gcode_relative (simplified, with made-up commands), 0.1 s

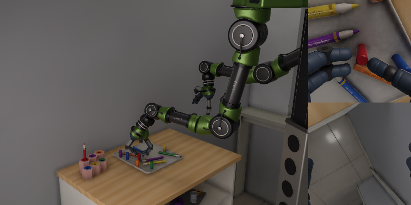R 639 131 150, 28 15 -95, 95 10 30, 126, tips 0 -75 146, 12 73 147, -12 73 147. L 414 554 27, 0 0 -100, 25 97 0, 18, tips 0 18 130, 12 -17 131, -12 -17 131. Base. Camera -1053 940 781, 91 -28 -31, -30 -96 1

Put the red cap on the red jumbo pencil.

T2 G91 G1 X0.0 Y0.0 Z0.0 A0.0 B0.0 C0.0 S17.9
